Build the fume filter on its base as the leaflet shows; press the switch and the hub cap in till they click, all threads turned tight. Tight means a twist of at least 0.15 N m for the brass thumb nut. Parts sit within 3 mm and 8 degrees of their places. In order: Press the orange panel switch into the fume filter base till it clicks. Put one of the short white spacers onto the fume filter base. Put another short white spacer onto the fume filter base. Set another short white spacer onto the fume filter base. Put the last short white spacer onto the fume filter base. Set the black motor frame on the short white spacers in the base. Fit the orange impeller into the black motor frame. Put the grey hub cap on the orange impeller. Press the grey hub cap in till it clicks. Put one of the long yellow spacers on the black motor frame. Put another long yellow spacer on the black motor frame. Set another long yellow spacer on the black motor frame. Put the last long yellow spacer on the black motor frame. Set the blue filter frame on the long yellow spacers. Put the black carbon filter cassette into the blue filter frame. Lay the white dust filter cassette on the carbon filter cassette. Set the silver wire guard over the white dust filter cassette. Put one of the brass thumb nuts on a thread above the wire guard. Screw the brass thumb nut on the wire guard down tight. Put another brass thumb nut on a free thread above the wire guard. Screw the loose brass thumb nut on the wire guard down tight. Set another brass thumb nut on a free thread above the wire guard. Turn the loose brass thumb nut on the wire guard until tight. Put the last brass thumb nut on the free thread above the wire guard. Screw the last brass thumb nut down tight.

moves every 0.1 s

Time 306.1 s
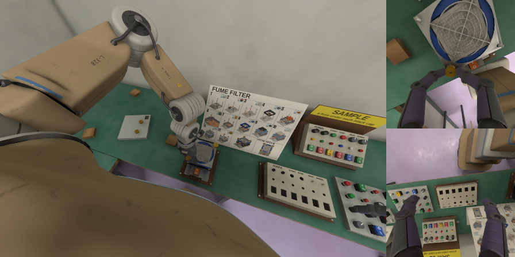C554 R609583246500600500412500547126t500426646i500574647e627503196 L494636307500600500562500421017t500517645i500484646e464530335 E528555

L498499499501563500500
L498499500500563500500t500488495i500519492
L499499500500563500500t500496499i500507498
L499499500500558500500t500501500i500499500
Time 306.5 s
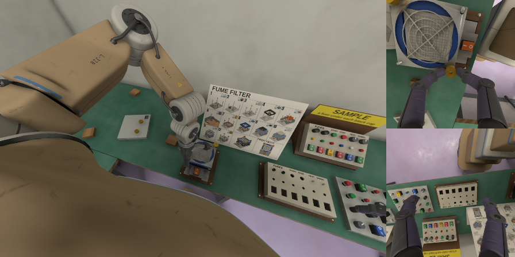C554 R609582246500600500412500547126t500426646i500574647e627503196 L493636307500600500478500402019t500519646i500483647e465529335 E528555

L498499499500537500500t500503500i500497500
L499499499500515499500t500504500i500496500
Lt500505500i500495500
L498499500500500500500t500503500
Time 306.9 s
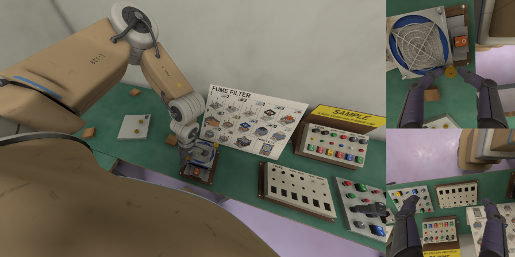C554 R609582246500600500412500547126t500426646i500574647e627503196 L493636307501600500456500410030t500524646i500477647e465529335 E528555

hold
hold
L499498500500476500500
L499498500500453500500
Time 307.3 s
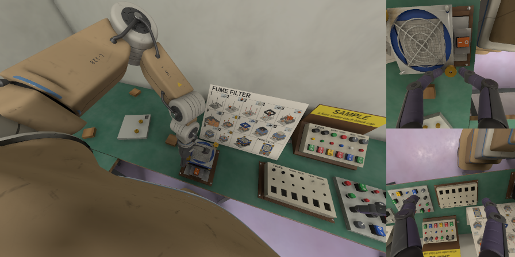C554 R609582246500600500412500547126t500426646i500574647e627503196 L493636307500600500467500406032t500524646i500476647e465529335 E528555

L499499499500441500500
L499499499500440500500
L499499499500440499500e496506501
L499499500500441499500
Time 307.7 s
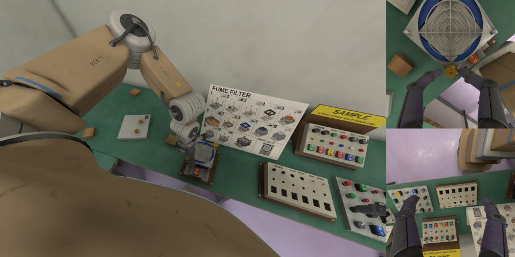C554 R609582246500600500412500547126t500426646i500574647e627503196 L494635307500600500547500412032t500524646i500476647e463532336 E528555

L499499499500440500500
L498498499500440500500
L499499499500439500500
L499499500500439500500e498504501
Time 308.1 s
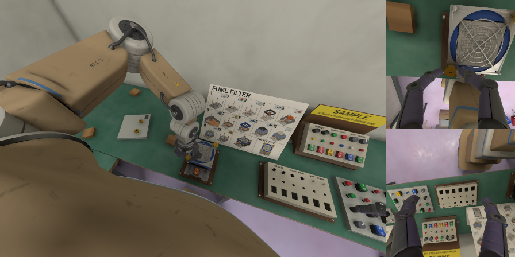C554 R609582246500600500412500547126t500426646i500574647e627503196 L494635307500600500599500488032t500524646i500476647e461535337 E528555

L499499500500440500500
L499499499500440500500t500495500i500506499
L498499499499440500500
L498499500500444500500t500495500i500506500
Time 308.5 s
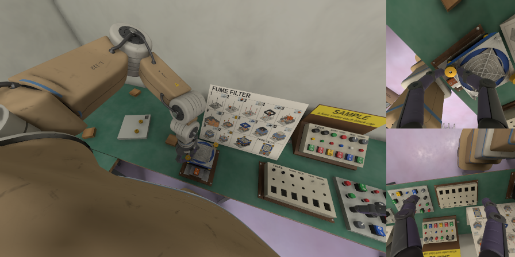C554 R609582246500600500412500547126t500426646i500574647e627503196 L493635307500600500574500567023t500520646i500480646e459538337 E528555

L499499500500465500500t500495500i500505500
L499499499500486500500t500495500i500501500
Lt500496498i500507497
Lt500487494i500521491
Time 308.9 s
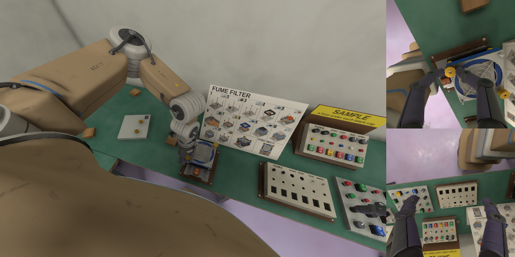C554 R609582246500600500412500547126t500426646i500574647e627503196 L493635307500600500558500581019t500518646i500482646e459539337 E528555

L499499499500503500500t500479490i500532484
L499499499500514500500t500478489i500533482
L499499499500525499500t500477489i500533483e501495500
L499498499500521499500i500532483
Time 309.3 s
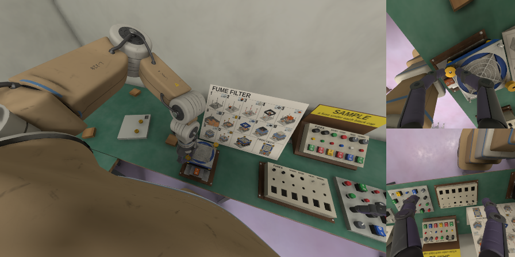C554 R609582245500600500412500547126t500426646i500574647e627503196 L494635307501600500575500566017t500517645i500483646e459538337 E528555

L498498500500509500500
hold
hold
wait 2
L499499499501517500500
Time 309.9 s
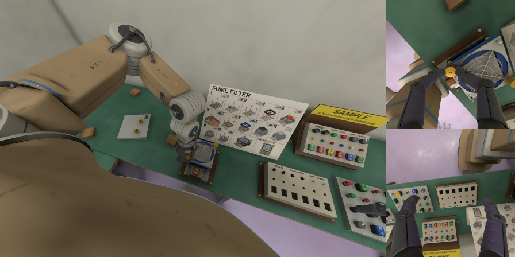C554 R609582246500600500412500547126t500426646i500574647e626503196 L493635307500600500577500564017t500517645i500483646e459537337 E528555

L499499499501533500500
L499498499500541500500
L499498499500538500500
L499499499500526500500
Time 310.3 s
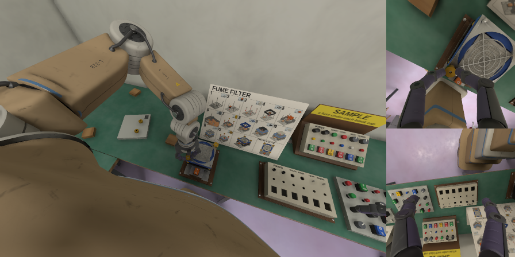C554 R609582246500600500412500547126t500426646i500574647e627503196 L494635307500600500598500519017t500517645i500483646e461536337 E528555

hold
L498498500
L498498500500501499500
hold
